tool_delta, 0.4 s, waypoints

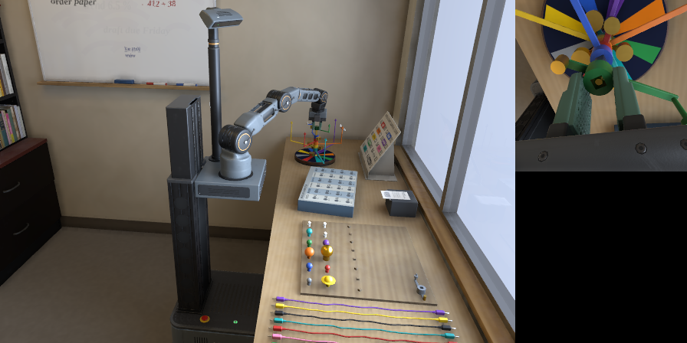R 336 696 2212, 3 98 19, 99 1 -17, 24. Base. Camera 896, 0 40 92, 100 -1 0

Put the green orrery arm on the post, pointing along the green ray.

R495500526500500500477 B500500500
